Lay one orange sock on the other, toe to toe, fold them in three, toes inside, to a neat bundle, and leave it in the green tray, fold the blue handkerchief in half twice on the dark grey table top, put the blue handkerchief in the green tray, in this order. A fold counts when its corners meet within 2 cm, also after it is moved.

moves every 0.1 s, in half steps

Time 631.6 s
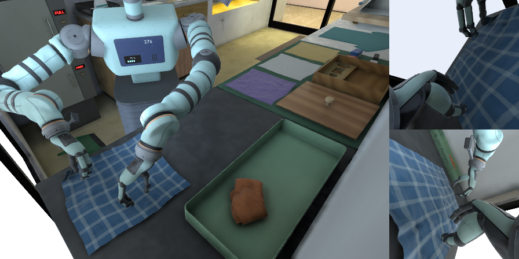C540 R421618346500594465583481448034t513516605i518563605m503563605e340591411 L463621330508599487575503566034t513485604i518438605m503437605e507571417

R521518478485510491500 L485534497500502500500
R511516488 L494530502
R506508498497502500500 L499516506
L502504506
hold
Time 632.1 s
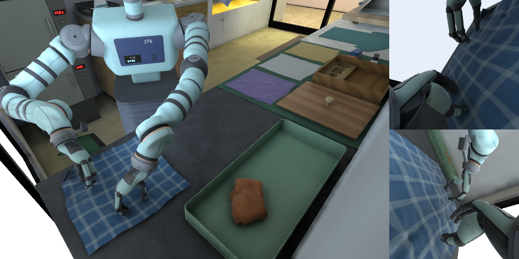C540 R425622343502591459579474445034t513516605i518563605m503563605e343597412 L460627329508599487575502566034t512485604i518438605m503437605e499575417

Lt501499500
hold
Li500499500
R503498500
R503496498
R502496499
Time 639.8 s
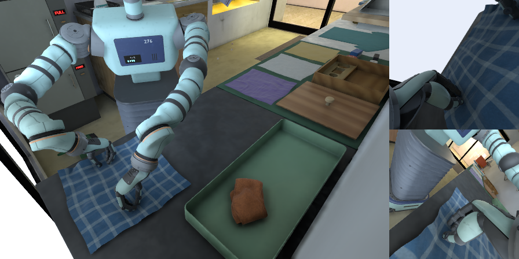C540 R429627366501600500574499568012t512520605i518546606m503543605e362588398 L460627328508599486575503566001t513469605i518453606m503457605e499575417

Ri500495500m500495500 Lt500495500i500508498m500506500
Ri500494499 Lt500494500i500506498
Rt500506499i500497499m500499499 Lt500494500
Rt501511498i499496498m500498498 Lt500494499i500501500
Rt501513497i499496498m500497498 Lt501493497i499504498m501503498
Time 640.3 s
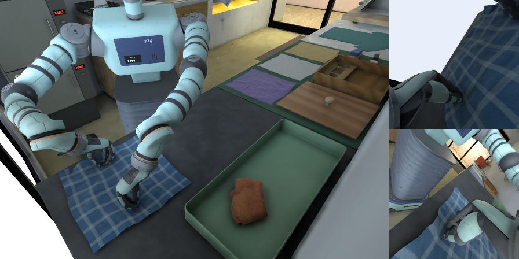C540 R429627366501600500574499568003t512523604i518539604m503538604e362588398 L460627329508599487575503566000t512465606i519458606m503461606e499575417

Rt501510498 Lt501488496i498508497m501504497
hold
Rt500501502i501501501m500501502
Rt500502502
Rt500503501
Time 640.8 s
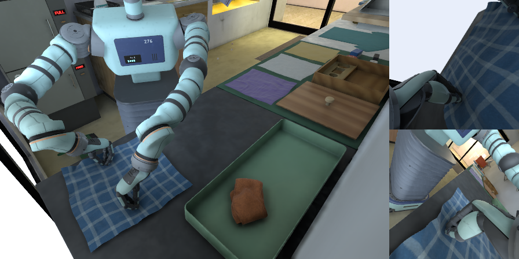C540 R429627366501600501574499568000t513530604i518539605m503537605e362588398 L460627329508599487575503566000t512464605i517458605m503461605e499575417

Rt500506500
R501498502t500507500 L504498505
R501488502t500507500 L504488505
R501480502t500500499i500507501m500509500 L504478505t502492497i500505498m500501499
R502476506t500494498i500511500m499513499 L503472508t501506500i501490502m499488502
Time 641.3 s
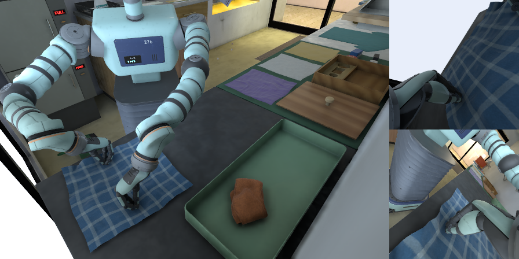C540 R429626365501600501574498568000t512533606i518541605m503540606e362587398 L460626328508599487575502566000t512464605i517458605m503461606e500574417

R503476508t500487499i500517501m500518500 L504474512t501520500i501478501m499477501
R504480505t500483500i499519500m501518500 L504478512t501524500i501475500m500475500
R504484505t500481500i499520500m501518500 L505482509t500522499i500481499m501483499
R504486505i500514499m501514500 L503484508m501489499
R504486505i500508499 L503488508
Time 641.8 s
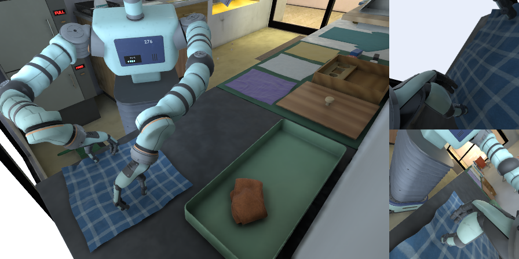C540 R430621366501600501574498568042t512512605i518567606m504566605e362584397 L461621329508599487575502566043t513488605i518432606m503434606e504571416

R502490503 L503490508
R502494503i500501500
hold
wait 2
L502496506
hold
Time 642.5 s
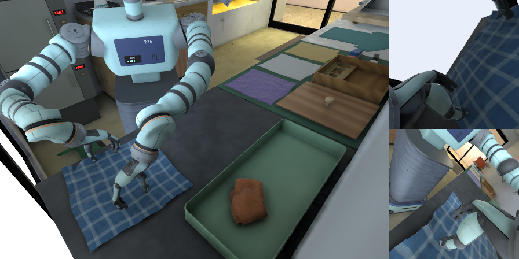C540 R430620366501600501574498568048t512509604i518570605m504570606e362584397 L461620329508599487575502566047t512491604i518431606m503431606e505571417

L502496509
L503496510
hold
hold
hold
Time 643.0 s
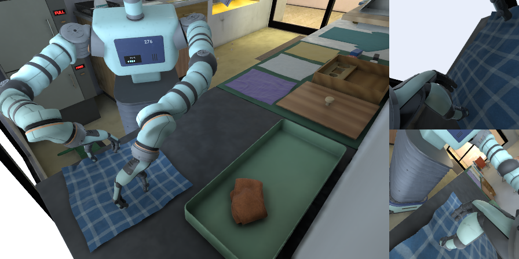C540 R430620366501600501574498568048t512509604i518570605m504570606e362584397 L461620330508599487575502566047t512491604i518431606m503431606e506571417

R505514506498504501500 L499514506498504501500
R510530510498508501500 L498532504498508501500
R509534508500506500500 L500536503
R505530506500504500500 L501532504500502500500
R504516505500502500500 L501516507
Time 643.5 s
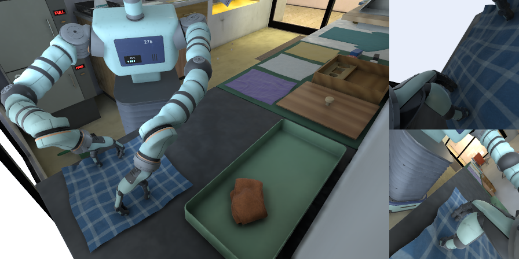C540 R432627368501600500577499564049t512508604i518570605m504570605e362589398 L461627329507599486578503563048t512491604i518431606m503431606e502576417

hold
R501502502t501501500
Lt502500500i500500499
Rt501504500i500497500m499497500 Lt502496500i500502499m500503499
Rt501506500i500495500m499495500 Lt502494501i500504500m500505500
Ri500495500m500495500 Li500505500m500505500
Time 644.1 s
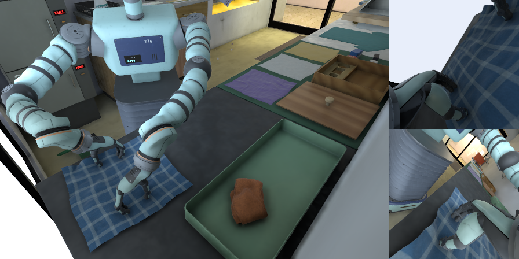C540 R432627368501600500577499564046t512509604i518567605m503567605e362589399 L461627330508599486578503563044t511490604i518432605m503433605e502576417

Ri500495500m500495500 Li500505500m500505500
Rt500505500i500495500m500495500 Li500505500m500505500
Ri500495500m500495500 Li500505500m500505500
Rt500505500i500495500m500495500 Lt502495500i500505500m500505500
Ri500495500m500495500 Li500505500m500505500
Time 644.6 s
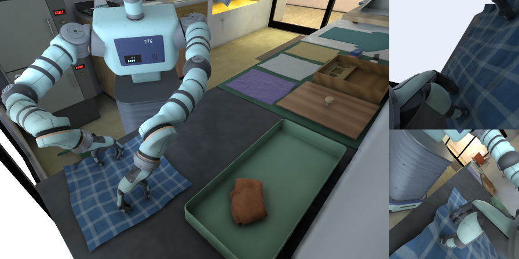C540 R432627368501600500577499564035t512513604i518560605m503560605e362589398 L461627330508599486578503563035t511489605i518440605m503441605e502576417

Rt500505500i500495500m500495500 Lt502494500i500505500m500505500
Rt501505500i500495500m500495500 Li500505500m500505500
Rt501505500i500495500m500495500 Lt502493500i500505500m500505500
Rt501506500i500495500m500495500 Li500505500m500505500
Ri500494500m500495500 Lt502492499i500505500m500505500
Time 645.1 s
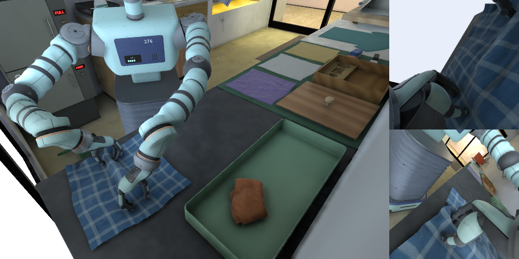C540 R432627368501600500577499564024t512517605i518553606m503553605e362589398 L461627330508599486578503563027t511488605i518447605m503448605e502576417

Rt500506500i500494500m500495500 Lt502491499i500505500m500505500
Rt500506500i500494500m500494500 Lt502491500i500506500m500506500
Rt500506500i500494500m500494500 Lt501493500i500506500m500506500
Rt500507500i500494500m500494500 L504504505t500494500i500507500m500506500
Rt500507500i500494499m500494500 Lt500493500i500507499m500506500
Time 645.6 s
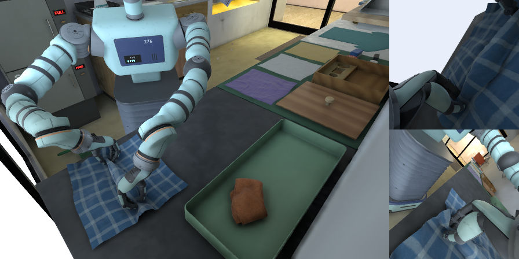C540 R432627368501600500577499564010t512523605i518545606m503545606e362589398 L460627330507599486578504563010t513478605i518453606m503457606e502576417

Rt500507499i500493498m500494499 Lt500494500i500508498m500506500
Rt501508499m500495499 Lt500494500i500507498m500504499
Rt501508500 Lt500493500
Rt501503500i500499500m500499500 Lt500492499
Rt501507498i499497499m500497499 Lt500491500
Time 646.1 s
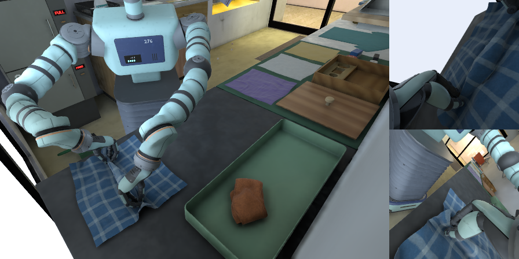C540 R432627368501600500577499564000t512528606i518541605m503540606e362589398 L461627330507599486578503563000t512472606i518461605m503462606e502576417

Rt501512496i499493497m501495498 Lt500493499i500501500
Lt501491497i499504498m500503499
R500504500 Lt501486495i499507497m501504498
hold
hold
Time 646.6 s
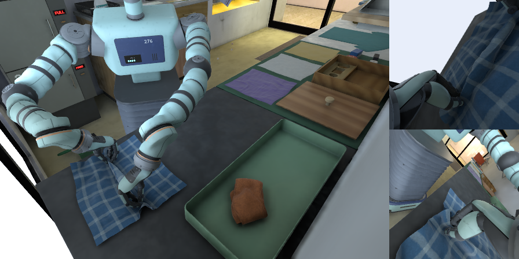C540 R432627368501600500577499564000t512529605i518540605m504539605e362589398 L461627330507599486578503563000t512471606i518462604m504462605e502576417

Lm500503498
L502500503
L502494503
L501490504t501488497i499503499m500501499
L501490504t501496498i500494501m499492500
L501490504t500506499i500485502m500486501
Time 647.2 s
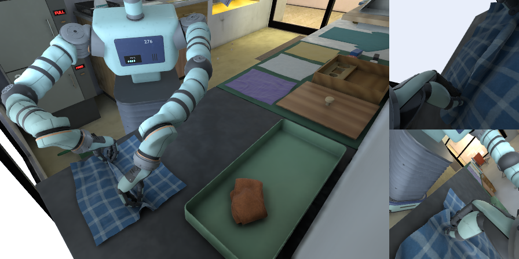C540 R432627368501600500577499564000t512529605i519540605m504539605e362589398 L461626330507599486578503563000t512471605i518461605m504460605e503575417

Lt501509499i500482501m500484500
L502492506t500510500i499483500m500487500
L502492506i500490499m500492500
L501492504
L501492504m500498500
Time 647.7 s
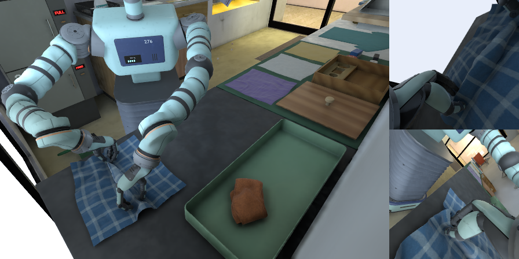C540 R432627368501600500577499564000t512529605i519540605m504539605e362589398 L461625330507599486578503563025t513480605i518441605m503442605e503575417

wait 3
Li500501500
hold
hold
L501498504
hold
hold
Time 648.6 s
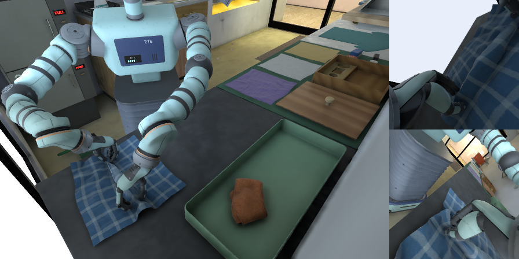C540 R432627368501600500577499564000t512529605i519540605m504539605e362589398 L461624329507599486578503563026t513480605i518442605m503442605e503574417

L501504504
L501512504
L499514506
L499512506
hold
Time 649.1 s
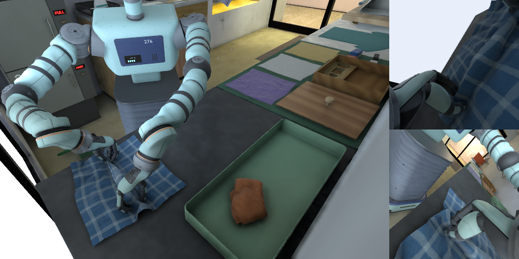C540 R432627368501600500577499564000t512529605i519540605m504539605e362589398 L461627329507599486578503563026t512481605i518442605m503442605e501576417

L502504506
Lt501499500
hold
Lt501497500i500502500m500503500
L502504503500500500500t501495500i500504500m500505500
Li500504500m500505500
